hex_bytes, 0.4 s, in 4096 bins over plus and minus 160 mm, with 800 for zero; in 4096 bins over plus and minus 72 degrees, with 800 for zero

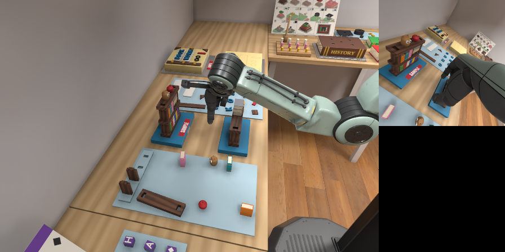R 58 511 656, -8 100 4, 15 -2 99, 35, tips 20 19 149, 19 93 150, 8 52 89, -13 48 80. Camera 690, -2 66 75, 100 3 0

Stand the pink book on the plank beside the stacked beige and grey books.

AC74E5AB17FF79D7B2B21800800800800800800800800800800800800
